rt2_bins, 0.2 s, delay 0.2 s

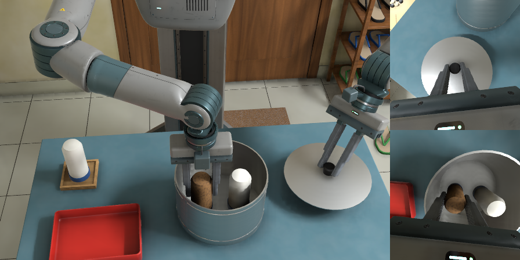R 623 101 82, 0 0 -100, -15 99 0, 49. L 520 404 73, 38 -32 -87, -64 -77 0, 29. Base. Camera 1305 169 965, -70 -8 -71, -10 99 -2

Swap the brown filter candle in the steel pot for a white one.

0 128 128 128 128 128 142 177 128 128 128 128 128 128 255 128 128 128
